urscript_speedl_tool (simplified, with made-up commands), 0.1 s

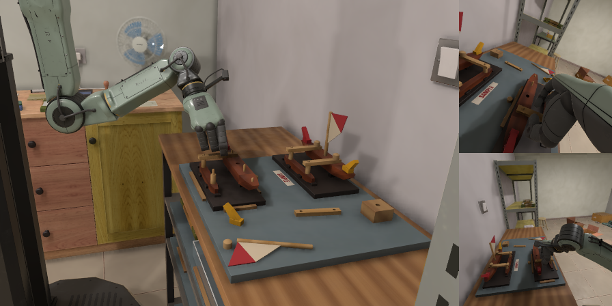R -9 371 946, 27 96 1, 20 -4 -98, 10, tips 22 35 129, 24 74 131, 8 55 76, -14 52 68. Camera 1293, 1 36 93, 100 -3 0

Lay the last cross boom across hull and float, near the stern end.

speedl(in_tool([0.086, 0.107, -0.049, -0.01, 0.00, 0.04]), a=5)
rq_move(227)
set_thumb([-0.001, -0.015, 0.000])
set_index([0.001, 0.022, -0.001])
set_middle([0.000, -0.007, 0.032])
set_ring([0.000, 0.002, 0.016])
